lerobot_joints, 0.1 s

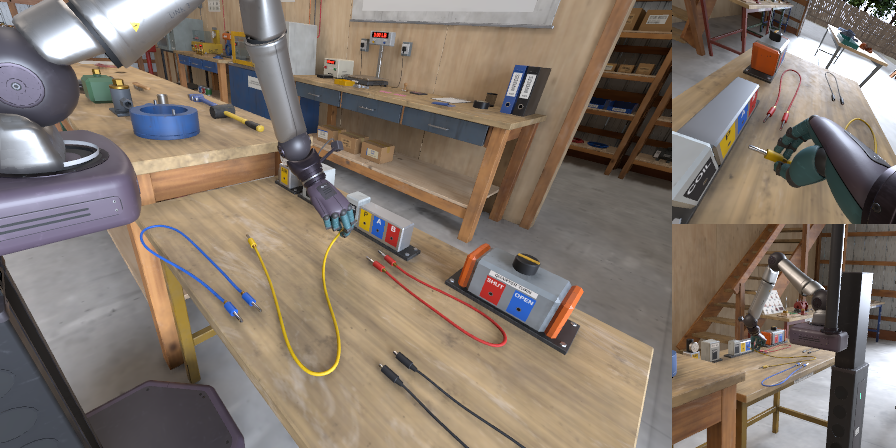R joints 7 59 9 99 95 -46 -7, 562 -115 53, 30 -3 -95, -9 -100 1, 8, tips 14 36 124, 25 58 126, 6 58 125, -10 42 57, -22 41 52. Torso joints 771. Base. Camera 53 -588 460, 62 61 -49, 73 -68 9
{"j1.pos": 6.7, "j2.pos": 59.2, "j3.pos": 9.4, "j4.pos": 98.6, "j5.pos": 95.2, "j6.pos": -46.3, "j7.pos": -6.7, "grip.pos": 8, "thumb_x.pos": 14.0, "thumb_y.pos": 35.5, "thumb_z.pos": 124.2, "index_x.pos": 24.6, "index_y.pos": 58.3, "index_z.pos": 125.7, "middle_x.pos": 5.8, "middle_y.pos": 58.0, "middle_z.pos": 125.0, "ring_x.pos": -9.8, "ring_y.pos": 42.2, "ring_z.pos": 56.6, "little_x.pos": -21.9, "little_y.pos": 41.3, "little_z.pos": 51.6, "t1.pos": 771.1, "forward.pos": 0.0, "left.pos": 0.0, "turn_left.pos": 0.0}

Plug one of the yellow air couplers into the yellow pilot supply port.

{"j1.pos": 9.6, "j2.pos": 62.9, "j3.pos": 14.4, "j4.pos": 87.3, "j5.pos": 109.7, "j6.pos": -55.2, "j7.pos": -28.2, "grip.pos": 0, "thumb_x.pos": 17.2, "thumb_y.pos": 56.3, "thumb_z.pos": 116.4, "index_x.pos": 21.9, "index_y.pos": 47.7, "index_z.pos": 121.7, "middle_x.pos": 5.4, "middle_y.pos": 49.2, "middle_z.pos": 121.0, "ring_x.pos": -9.9, "ring_y.pos": 41.9, "ring_z.pos": 56.5, "little_x.pos": -21.4, "little_y.pos": 41.0, "little_z.pos": 51.9, "t1.pos": 771.0, "forward.pos": 0.0, "left.pos": -0.2, "turn_left.pos": 0.0}
